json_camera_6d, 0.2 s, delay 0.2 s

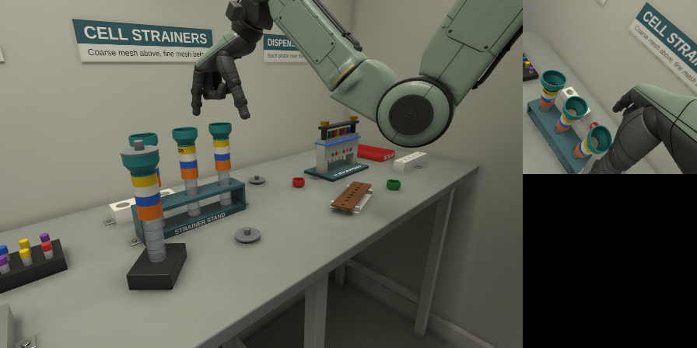R -94 -141 642, 2 94 33, -85 -15 51, 82, tips 20 -13 148, 20 125 148, 8 52 92, -13 48 80. Base. Camera 320, -3 -94 -33
{"arm": {"position": [-0.094, -0.141, 0.642], "rotation": [-0.529, 0.289, -0.798, -0.848, -0.153, 0.507], "gripper": 0.082, "thumb": [0.020, -0.013, 0.148], "index": [0.020, 0.125, 0.148], "middle": [0.008, 0.052, 0.092], "ring": [-0.013, 0.048, 0.080]}, "base": [0.000, 0.000, 0.000]}

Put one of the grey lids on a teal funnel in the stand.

{"arm": {"position": [-0.093, -0.153, 0.657], "rotation": [-0.536, 0.288, -0.793, -0.844, -0.156, 0.514], "gripper": 0.064, "thumb": [0.020, 0.001, 0.149], "index": [0.019, 0.110, 0.150], "middle": [0.008, 0.052, 0.090], "ring": [-0.013, 0.048, 0.079]}, "base": [0.000, 0.000, 0.000]}
